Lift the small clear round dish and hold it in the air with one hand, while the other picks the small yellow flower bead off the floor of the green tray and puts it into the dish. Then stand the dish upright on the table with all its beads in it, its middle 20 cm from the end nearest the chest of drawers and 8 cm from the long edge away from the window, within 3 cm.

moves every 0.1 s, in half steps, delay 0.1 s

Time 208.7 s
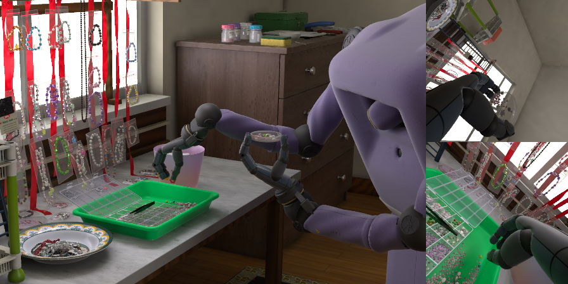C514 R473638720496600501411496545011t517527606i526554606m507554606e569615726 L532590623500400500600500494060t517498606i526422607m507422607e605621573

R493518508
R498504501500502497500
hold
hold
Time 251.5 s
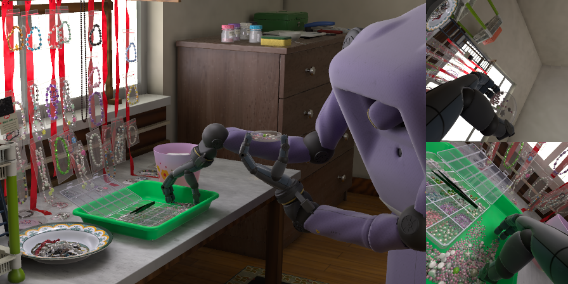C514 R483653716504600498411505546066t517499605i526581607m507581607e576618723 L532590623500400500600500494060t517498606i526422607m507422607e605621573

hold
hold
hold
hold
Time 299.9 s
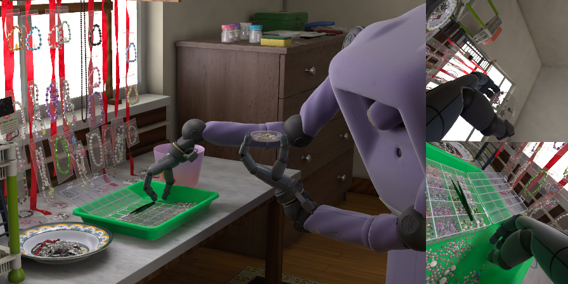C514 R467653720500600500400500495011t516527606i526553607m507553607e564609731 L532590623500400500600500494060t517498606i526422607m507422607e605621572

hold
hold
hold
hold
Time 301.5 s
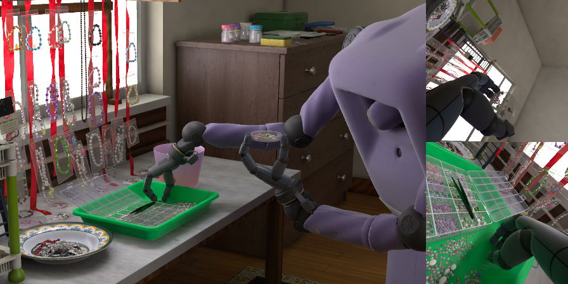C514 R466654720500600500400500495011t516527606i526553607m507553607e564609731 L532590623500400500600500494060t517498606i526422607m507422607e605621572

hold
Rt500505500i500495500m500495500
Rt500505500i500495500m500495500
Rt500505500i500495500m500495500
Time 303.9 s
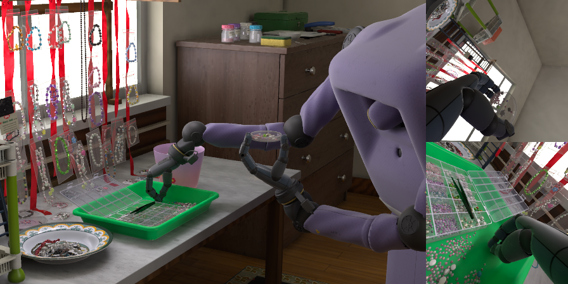C514 R466654720500600500400500495000t517538604i526543606m507543606e564609731 L532590623500400500600500494060t517498606i526422607m507422607e605621572

hold
Rt501509497
hold
Rt501510496i500493496
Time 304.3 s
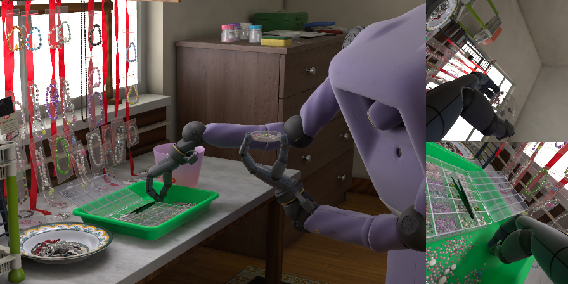C514 R466654720500600500400500495000t517537605i526543606m507543606e564609731 L532590623500400500600500494060t517498606i526422607m507422607e605621572

hold
R502496499t501511496i500492496m500496498
R502490499
R502478503t502512495i500491495m500495498
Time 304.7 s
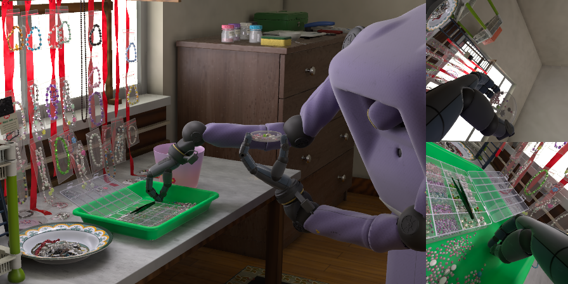C514 R466654720500600500400500495000t517538605i526543606m507543606e564609731 L532590623500400500600500494060t517498606i526422607m507422607e605621572

R502464506t502515493i500489494m500495497
R502458509t502517492i500488493m500494497
R502456509t503519491i500486492m500493496
R502466506t503520490i500485491m500492496
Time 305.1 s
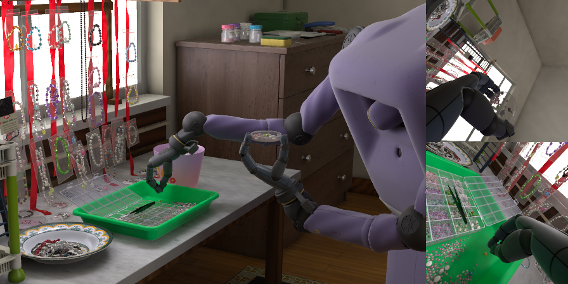C514 R467646722500600501400500496000t517539604i526543606m507543606e564608733 L532590623500400500600500494060t517498606i526422607m507422607e605621572

R501484502
Rt502513494i500490495m500495498
Rt500505498i500496498m500499500
Rt499499500i500501500m500501501
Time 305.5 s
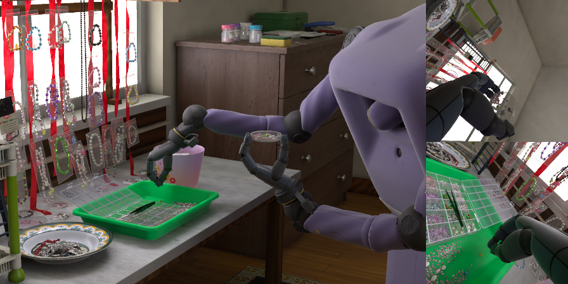C514 R467643722500600500400500496000t517539604i526543606m507543606e564607735 L532590623500400500600500494060t517498606i526422607m507422607e605621572

Rt500499500m500501500
Rt500500499
Ri500499499
hold
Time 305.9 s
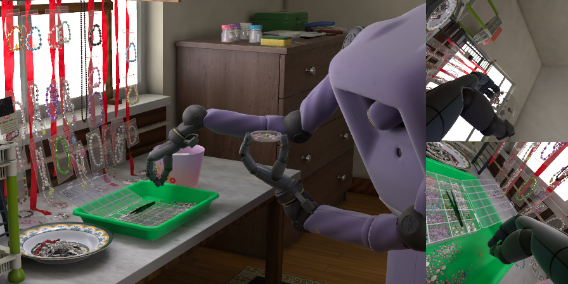C514 R467643722500600500400500496000t517536604i526544606m507544606e564607735 L532590623500400500600500494060t517498606i526422607m507422607e605621572

hold
hold
hold
hold
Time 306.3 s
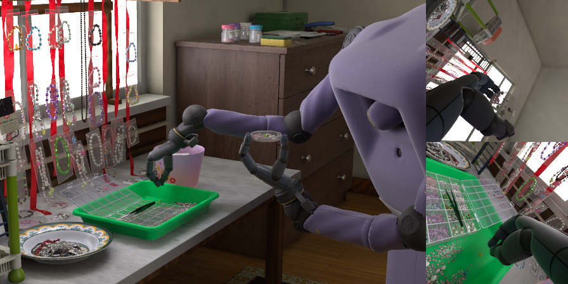C514 R467643723500600500400500496000t517536604i526544606m507544606e564607735 L532590623500400500600500494060t517498606i526422607m507422607e605621572

hold
hold
hold
hold
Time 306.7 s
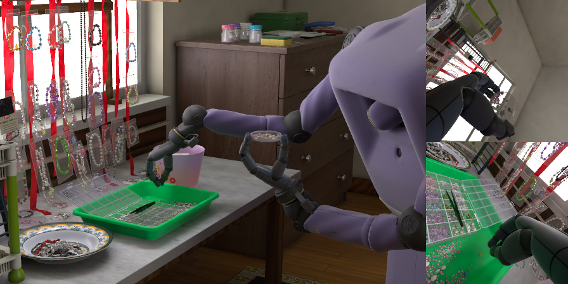C514 R467643722500600500400500496000t517536604i526544606m507544606e564607735 L532590623500400500600500494060t517498606i526422607m507422607e605621572

hold
hold
hold
hold
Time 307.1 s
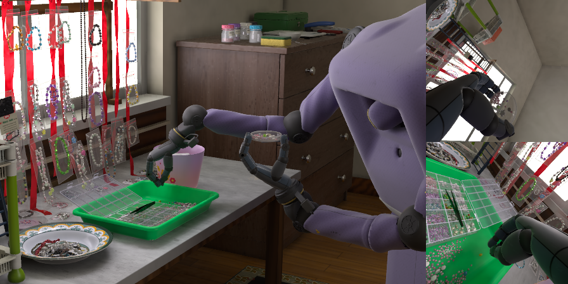C514 R467643722500600500400500496000t517536604i526544606m507544606e564607735 L532590623500400500600500494060t517498606i526422607m507422607e605621572

hold
hold
hold
hold
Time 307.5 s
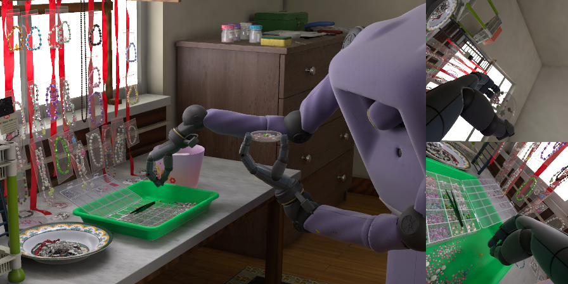C514 R467643722500600500400500496000t517536604i526544606m507544606e564607735 L532590623500400500600500494060t517498606i526422607m507422607e605621572

hold
hold
hold
Rt500501500
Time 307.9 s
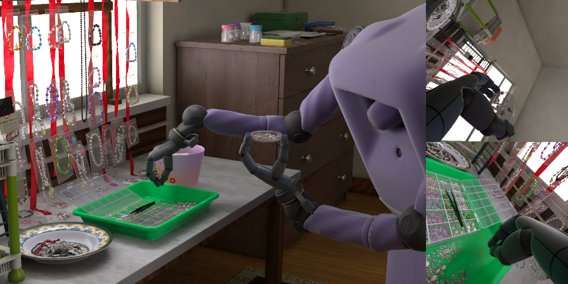C514 R467643722500600500400500496000t517536604i526544606m507544606e564607735 L532590623500400500600500494060t517498606i526422607m507422607e605621572

hold
hold
hold
Rt500500499m500501501
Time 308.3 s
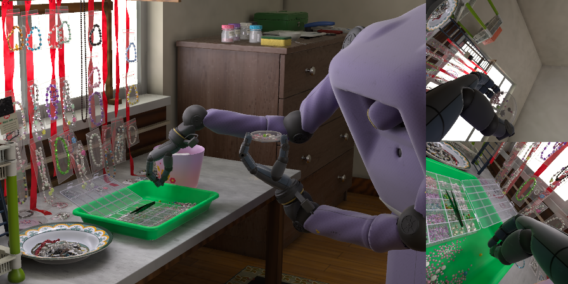C514 R467643722500600500400500496000t517536604i526544606m507544606e564607735 L532590623500400500600500494060t517498606i526422607m507422607e605621572

Rt500496500i500503500m500505501
Rt500491501i500508501m500509501
Rt500490501i500510501m500510501
Ri500507500
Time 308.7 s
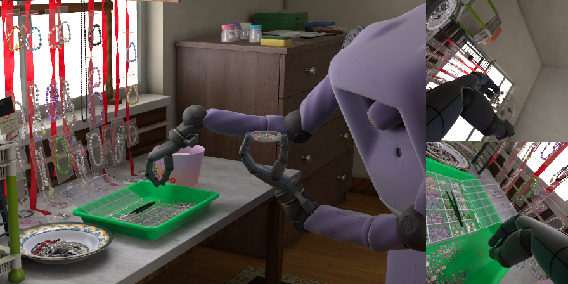C514 R467643722500600500400500496002t517531605i526549607m507549607e564607735 L532590623500400500600500494060t517498606i526422607m507422607e605621572

Ri500503500
Rt500499500
hold
hold
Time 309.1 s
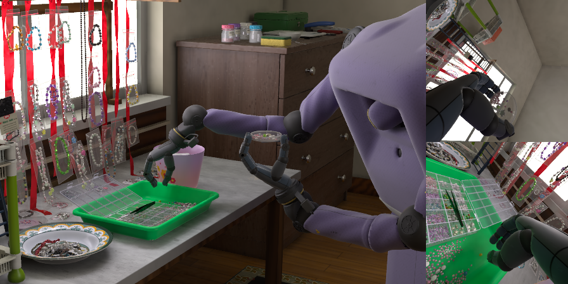C514 R467643722500600500400500496012t517526605i526554607m507554607e564607735 L532590623500400500600500494060t517498606i526422607m507422607e605621572

Rt500501500m500500499
Ri500499499m500499499
hold
hold
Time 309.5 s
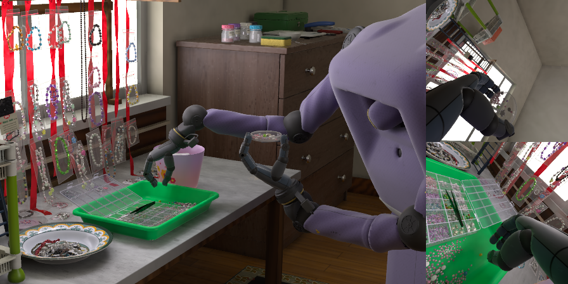C514 R467643722500600500400500496011t517526605i526554606m507554606e564607735 L532590623500400500600500494060t517498606i526422607m507422607e605621572

R502504499500502500500
R502512496500506500500
R501520492498508501500
R502528489498510501500
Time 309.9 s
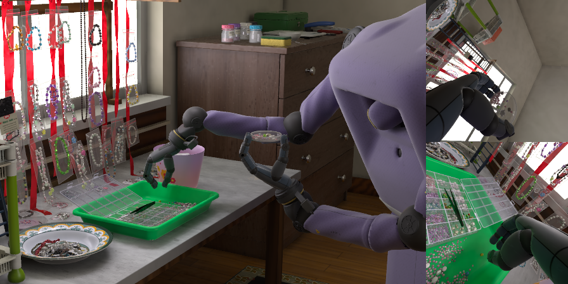C514 R467645722500600500400500498011t517527605i526553606m507553606e564607734 L532590623500400500600500494060t517498606i526422607m507422607e605621572

R500532490500510500500
R501534494500508500500
R502528496
R502522499
